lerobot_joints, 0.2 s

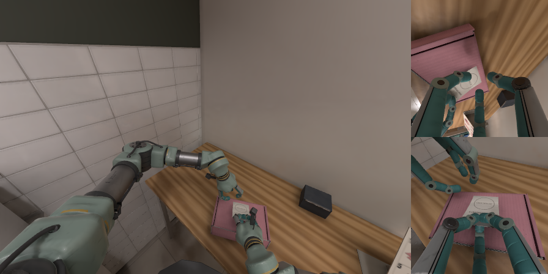R joints 49 24 -95 124 20 -100 -120, 459 12 923, 79 30 -54, -3 -86 -51, 0, tips 0 -8 146, 6 3 146, -6 4 147. L joints 78 32 -94 99 -127 70 74, 541 74 948, 22 -30 -93, 91 40 8, 35, tips 0 25 147, 22 -13 147, -22 -13 147. Torso joints 465. Base. Camera 109 35 1523, 79 32 -53, 38 -93 0
{"right_j1.pos": 48.6, "right_j2.pos": 23.9, "right_j3.pos": -95.4, "right_j4.pos": 123.6, "right_j5.pos": 20.2, "right_j6.pos": -99.5, "right_j7.pos": -120.2, "right_grip.pos": 0, "right_thumb_x.pos": 0.0, "right_thumb_y.pos": -7.7, "right_thumb_z.pos": 146.3, "right_index_x.pos": 6.5, "right_index_y.pos": 3.3, "right_index_z.pos": 146.3, "right_middle_x.pos": -6.5, "right_middle_y.pos": 4.1, "right_middle_z.pos": 147.2, "left_j1.pos": 77.8, "left_j2.pos": 32.5, "left_j3.pos": -94.3, "left_j4.pos": 99.2, "left_j5.pos": -127.5, "left_j6.pos": 70.3, "left_j7.pos": 73.6, "left_grip.pos": 24, "left_thumb_x.pos": 0.0, "left_thumb_y.pos": 25.3, "left_thumb_z.pos": 146.6, "left_index_x.pos": 21.9, "left_index_y.pos": -13.1, "left_index_z.pos": 146.9, "left_middle_x.pos": -21.7, "left_middle_y.pos": -12.6, "left_middle_z.pos": 146.6, "t1.pos": 464.7, "forward.pos": 0.0, "left.pos": 0.0, "turn_left.pos": 0.0}

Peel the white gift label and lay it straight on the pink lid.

{"right_j1.pos": 49.8, "right_j2.pos": 23.7, "right_j3.pos": -93.8, "right_j4.pos": 122.8, "right_j5.pos": 28.1, "right_j6.pos": -98.8, "right_j7.pos": -121.2, "right_grip.pos": 0, "right_thumb_x.pos": -1.0, "right_thumb_y.pos": -1.7, "right_thumb_z.pos": 143.3, "right_index_x.pos": -3.6, "right_index_y.pos": 4.1, "right_index_z.pos": 142.1, "right_middle_x.pos": 8.5, "right_middle_y.pos": -6.9, "right_middle_z.pos": 136.2, "left_j1.pos": 75.8, "left_j2.pos": 25.8, "left_j3.pos": -94.5, "left_j4.pos": 94.2, "left_j5.pos": -129.7, "left_j6.pos": 69.9, "left_j7.pos": 75.8, "left_grip.pos": 24, "left_thumb_x.pos": 0.0, "left_thumb_y.pos": 25.4, "left_thumb_z.pos": 146.6, "left_index_x.pos": 21.9, "left_index_y.pos": -13.5, "left_index_z.pos": 147.0, "left_middle_x.pos": -21.3, "left_middle_y.pos": -12.8, "left_middle_z.pos": 146.7, "t1.pos": 464.7, "forward.pos": 0.0, "left.pos": 0.1, "turn_left.pos": 0.0}
